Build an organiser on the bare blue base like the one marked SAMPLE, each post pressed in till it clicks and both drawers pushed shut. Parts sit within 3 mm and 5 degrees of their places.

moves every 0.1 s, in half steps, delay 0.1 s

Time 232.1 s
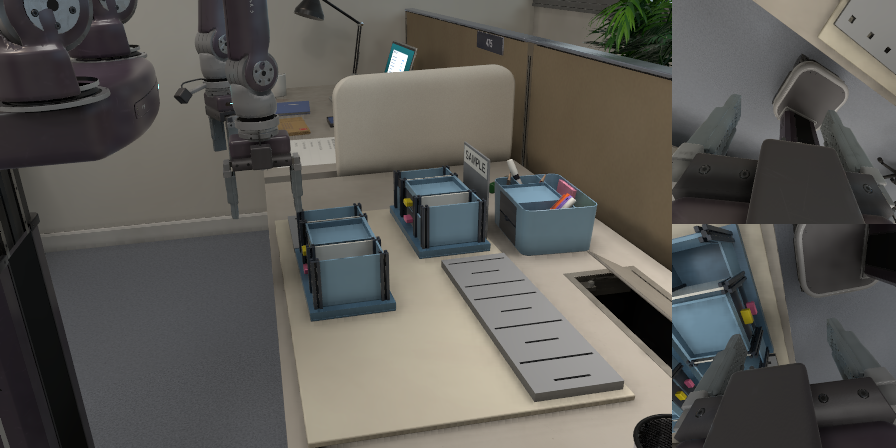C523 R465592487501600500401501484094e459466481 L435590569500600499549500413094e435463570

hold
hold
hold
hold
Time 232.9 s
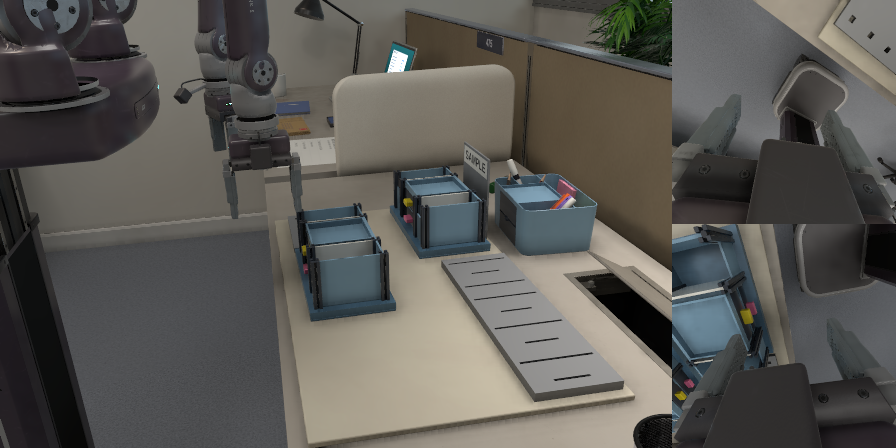C523 R465592487501600500401501484094e459466481 L435590569500600499549500413094e435463570

done
